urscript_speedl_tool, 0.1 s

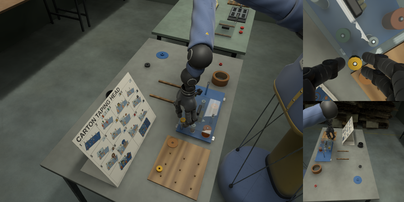R 156 804 647, 0 100 0, 48 0 -88, 30, tips 0 -27 176, 15 25 178, -15 26 178. Base. Camera 903, 0 73 69, 100 0 0

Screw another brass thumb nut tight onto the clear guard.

speedl(in_tool([0.000, 0.000, 0.000, -0.01, -0.01, -1.92]), a=5)
rq_move(204)
set_thumb([0.000, 0.000, 0.000])
set_index([0.000, 0.000, 0.000])
set_middle([0.000, 0.000, 0.000])
set_base([0.000, 0.000, 0.00])
